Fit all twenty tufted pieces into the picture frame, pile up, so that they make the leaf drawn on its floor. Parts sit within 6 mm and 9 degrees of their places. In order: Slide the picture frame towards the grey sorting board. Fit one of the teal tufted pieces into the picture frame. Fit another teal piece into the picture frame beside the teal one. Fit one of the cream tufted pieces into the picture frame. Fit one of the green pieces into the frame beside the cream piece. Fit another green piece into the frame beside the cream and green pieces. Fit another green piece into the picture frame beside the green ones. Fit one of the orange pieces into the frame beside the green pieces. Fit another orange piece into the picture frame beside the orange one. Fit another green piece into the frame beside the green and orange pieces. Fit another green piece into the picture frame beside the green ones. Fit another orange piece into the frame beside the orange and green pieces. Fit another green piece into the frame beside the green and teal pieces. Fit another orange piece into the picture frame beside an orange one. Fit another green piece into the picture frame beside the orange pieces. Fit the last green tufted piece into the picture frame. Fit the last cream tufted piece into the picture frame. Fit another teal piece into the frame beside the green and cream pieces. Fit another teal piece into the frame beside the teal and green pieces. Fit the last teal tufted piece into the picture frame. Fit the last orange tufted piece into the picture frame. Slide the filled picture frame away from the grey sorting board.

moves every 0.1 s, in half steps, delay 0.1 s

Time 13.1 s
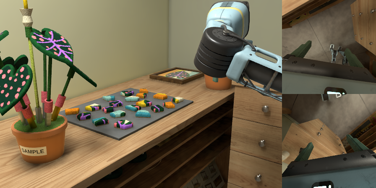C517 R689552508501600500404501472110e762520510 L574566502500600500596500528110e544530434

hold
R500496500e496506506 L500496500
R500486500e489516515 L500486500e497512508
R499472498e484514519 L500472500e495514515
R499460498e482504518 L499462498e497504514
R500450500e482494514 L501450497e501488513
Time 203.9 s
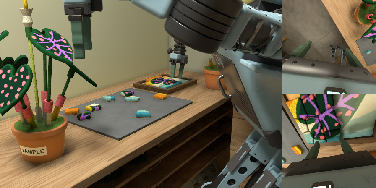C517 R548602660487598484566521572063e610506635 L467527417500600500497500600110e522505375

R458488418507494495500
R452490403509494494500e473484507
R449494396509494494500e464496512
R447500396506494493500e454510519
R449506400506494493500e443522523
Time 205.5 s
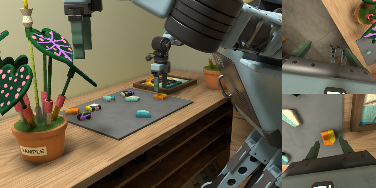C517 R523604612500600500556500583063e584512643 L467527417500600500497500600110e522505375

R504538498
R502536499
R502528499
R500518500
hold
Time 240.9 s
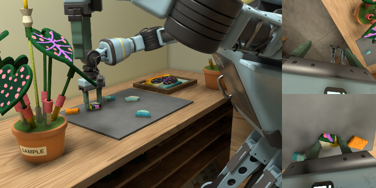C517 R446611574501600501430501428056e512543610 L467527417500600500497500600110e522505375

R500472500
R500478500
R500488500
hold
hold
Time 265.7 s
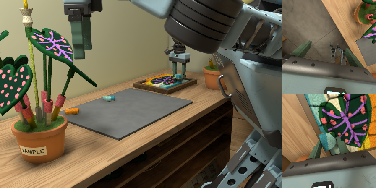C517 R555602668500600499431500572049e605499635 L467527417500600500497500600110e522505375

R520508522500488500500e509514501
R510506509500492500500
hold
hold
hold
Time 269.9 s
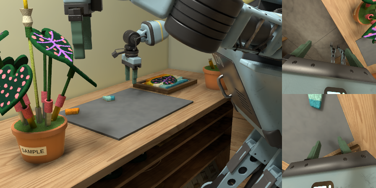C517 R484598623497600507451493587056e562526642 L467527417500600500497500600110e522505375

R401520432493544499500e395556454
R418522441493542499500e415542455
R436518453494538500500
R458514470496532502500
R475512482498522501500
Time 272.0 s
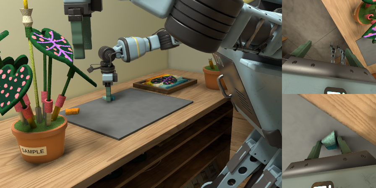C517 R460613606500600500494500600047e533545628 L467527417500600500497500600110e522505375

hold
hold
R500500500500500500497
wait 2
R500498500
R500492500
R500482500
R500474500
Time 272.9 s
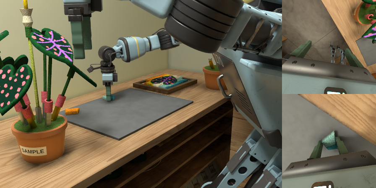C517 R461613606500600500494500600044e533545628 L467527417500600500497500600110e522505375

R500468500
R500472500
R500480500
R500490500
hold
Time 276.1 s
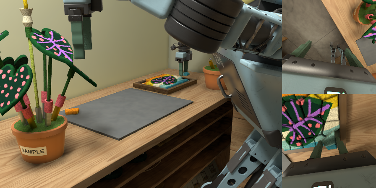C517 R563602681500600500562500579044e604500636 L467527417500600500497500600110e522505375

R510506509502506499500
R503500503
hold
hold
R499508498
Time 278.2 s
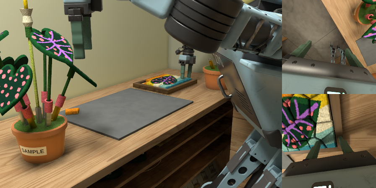C517 R565608684491599488564515575061e603508638 L467527417500600500497500600110e522505375

R500476500
R497472499500500500491
R484478498
R468486496e494500502
R444490490
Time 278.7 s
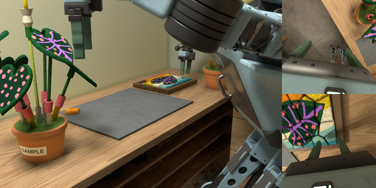C517 R563602683491599489565514575052e605505637 L467527417500600500497500600110e522505375

R423490486
R401488480
R385486473
R379488467e448520515
R382488464e448528515
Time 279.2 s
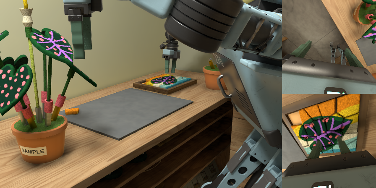C517 R538599678492599489565514575052e595506640 L467527417500600500497500600110e522505375

R382488459e445532514
R382490455
R385492450
R388492446
R390494441
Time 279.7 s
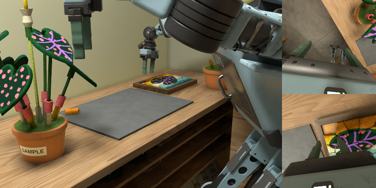C517 R510597668492599489565514575052e580514643 L467527417500600500497500600110e522505375

R392496436
R394496431
R399498427498498501500
R404500422500492500500
R407500419502486499500
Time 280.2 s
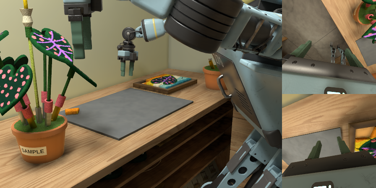C517 R479595648492599488564515576052e560526642 L467527417500600500497500600110e522505375

R411502413504478498500e414528468
R414504410504472498500
R419504406504468500500
R426506403506468498500
R429508399506468498500
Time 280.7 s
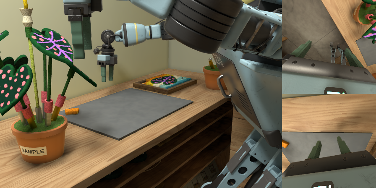C517 R455596624496599490544511589052e537534633 L467527417500600500497500600110e522505375

R432510396504468500500
R437510394504468500500
R441510392504470500500
R445512391506470500500
R448514387506468500500
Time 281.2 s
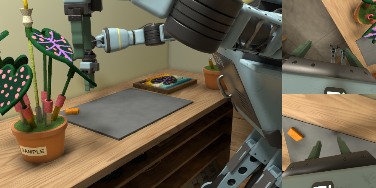C517 R438599596499600494517506598052e516539615 L467527417500600500497500600110e522505375

R454514387504468500500
R458514392504470500500
R467514408505470502500
R477514427505472502500
R485510452503478501500
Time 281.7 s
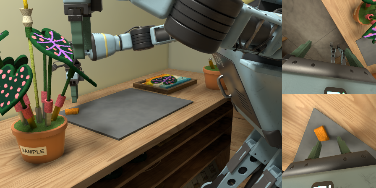C517 R427603569501600499487501599052e501540592 L467527417500600500497500600110e522505375

R490506470503484501500
hold
hold
hold
R500500500
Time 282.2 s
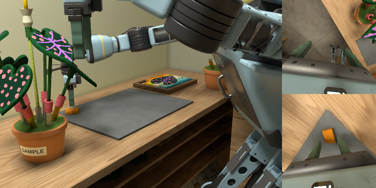C517 R425604563500600500478500598052e498540585 L467527417500600500497500600110e522505375

R500504500
R498516501
R496530502498502501500
R496536500
R497534499500500500500
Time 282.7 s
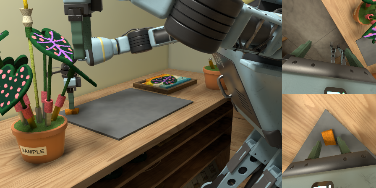C517 R425608563500600500479500598052e498542584 L467527417500600500497500600110e522505375

R500526500
R500516500
R500508500
hold
hold
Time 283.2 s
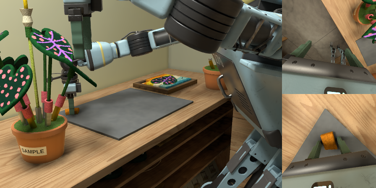C517 R425613563500600500479500598052e498544581 L467527417500600500497500600110e522505375

R500498500500500500485
hold
R500500500
hold
hold
R500500500500500500497
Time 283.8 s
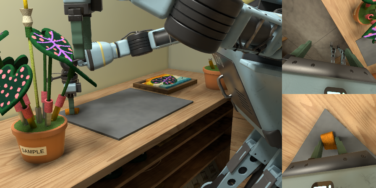C517 R425613563500600500479500598040e498544581 L467527417500600500497500600110e522505375

hold
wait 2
R500492500
R500482500
R498472501
R498470501
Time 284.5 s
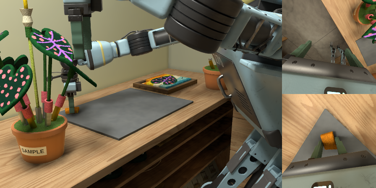C517 R425611563500600500479500598040e498543582 L467527417500600500497500600110e522505375

R500472500
R502480499
R500488500
hold
hold
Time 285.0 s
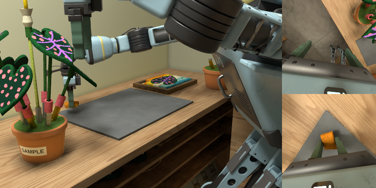C517 R425605563500600500479500598040e498541584 L467527417500600500497500600110e522505375

hold
R510494513500496500500
R520488529500494500500
R535484548500490500500
R547484563500488500500
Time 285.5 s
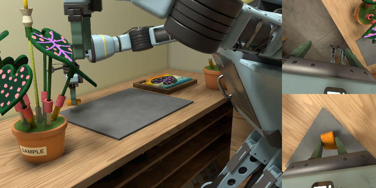C517 R427603567500600500476500597040e500540589 L467527417500600500497500600110e522505375

R560482584500486500500
R570480597499486498500
R574482604499486498500
R576484603500486500500
R576488603500486500500
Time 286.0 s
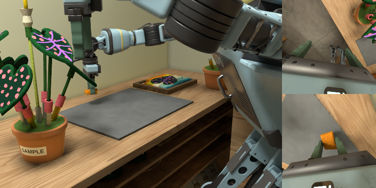C517 R445599591500600500463500593040e515539615 L467527417500600500497500600110e522505375

R575490605500486500500
R575492605499486498500e584472563
R577496605499486498500
R576498603500486500500
R576502603500486500500
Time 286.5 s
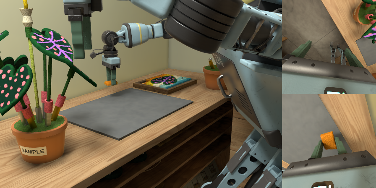C517 R466597619500600500451500587040e538533634 L467527417500600500497500600110e522505375

R575504605502486499500
R575508605502486499500
R574512604500486500500
R574514604499486498500
R574516604501486497500
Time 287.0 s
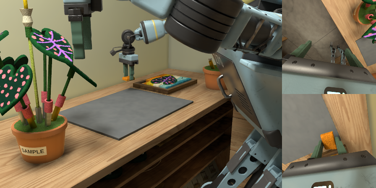C517 R486598647500600500440500580040e559526642 L467527417500600500497500600110e522505375

R571518596502486499500
R561518581501486502500
R548516565501488502500
R531514544500490500500
R517510526500492500500
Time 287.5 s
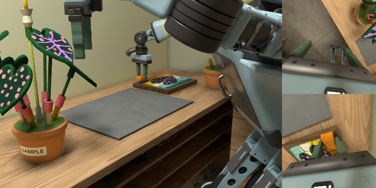C517 R503603669500600500431500572040e570521643 L467527417500600500497500600110e522505375

R507506512
hold
hold
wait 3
R499500498
hold
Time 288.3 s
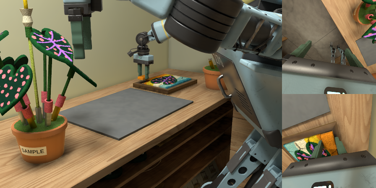C517 R504604671500600500429500570040e570521643 L467527417500600500497500600110e522505375

hold
hold
R501506502
R503512501501500497500
R503518501
R501518502
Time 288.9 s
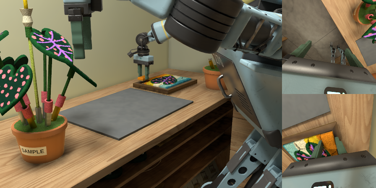C517 R504605671500600500429500570040e570522643 L467527417500600500497500600110e522505375

R505512502
R512504502499502498500
R510502503489502489500
R503504501482500482500
R496506500483500485500
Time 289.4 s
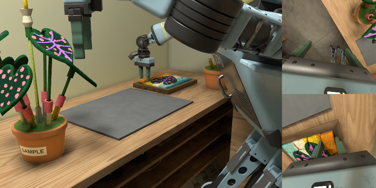C517 R506608672502600499430502571040e568523643 L467527417500600500497500600110e522505375

R497502499492500490517
hold
hold
hold
hold
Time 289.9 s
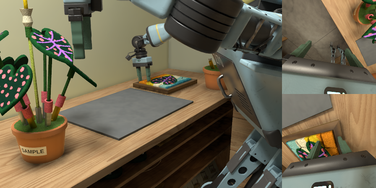C517 R505608672512599489430516570057e562527642 L467527417500600500497500600110e522505375

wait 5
R501500502
hold
hold
hold
R500494500
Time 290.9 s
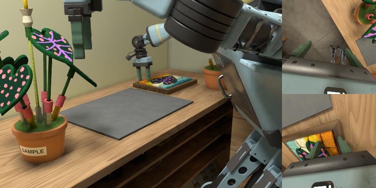C517 R506608672512599490430516570057e562527642 L467527417500600500497500600110e522505375

R500484500
R500474500
R499472498498500501540
R506482487501498502540
R510492472503498503540
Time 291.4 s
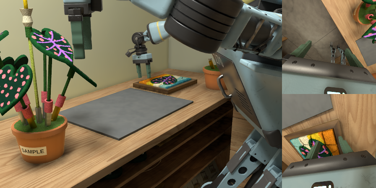C517 R506603671512599489430516570068e563525643 L467527417500600500497500600110e522505375

R515498453505496507535
R520500433506496509500
R528504415507496508500e557468503
R533506405507496508500e556472499
R529508413506496509500e549478498
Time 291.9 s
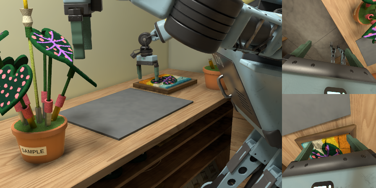C517 R510603657507600495427508568110e575518644 L467527417500600500497500600110e522505375

R523508430503496507500
R513508452502496506500
R508506471502498504500
R504502488
hold
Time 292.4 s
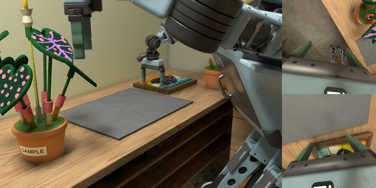C517 R515605641500600499425501566110e583514643 L467527417500600500497500600110e522505375

R500500500500500500500
hold
R500504500
R500516500
R500528500502500499500
R501532502
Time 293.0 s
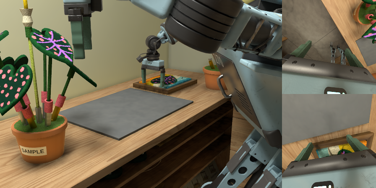C517 R516606640500600500425500566110e583514643 L467527417500600500497500600110e522505375

R501532502
R503524503
R506516504
R506508510
R509502516
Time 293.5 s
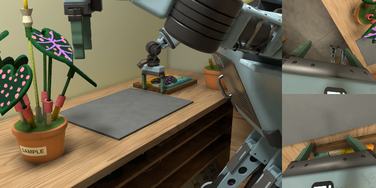C517 R516613641500600500425500566110e580516643 L467527417500600500497500600110e522505375

R516500530
R522500543
R530500557
R533500566
R539500575
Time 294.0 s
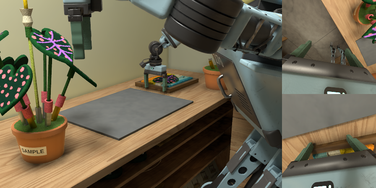C517 R520613648500600500425500566110e582514643 L467527417500600500497500600110e522505375

R542500582
R543500586e516498498
R543500586e513504499
R543498586e508502499
R543498586e500502500
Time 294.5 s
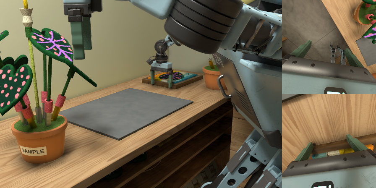C517 R530614668500600499425500566110e586513643 L467528417500600500497500600110e522505375

R540498577e498506501
R536498567e496508502
R529498555e496510502
R522500545
R515500531
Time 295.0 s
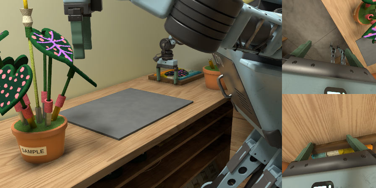C517 R539613686500600499425500566110e585515643 L467527417500600500497500600110e522505375

R511500521
R507500512
hold
hold
R500494500
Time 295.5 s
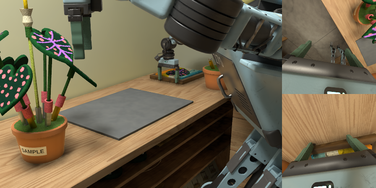C517 R541613690500600499425500566110e584516643 L467527417500600500497500600110e522505375

R498484496
R498462496
R499444498
R504448505
R509462511
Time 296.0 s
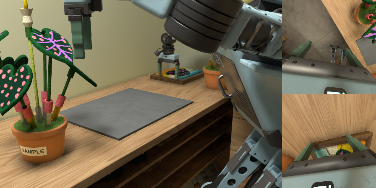C517 R541605690500600500425500566110e588513642 L467527417500600500497500600110e522505375

R517460521
R525448529
R532432537
R539420543e519488494
R540416546e516494496
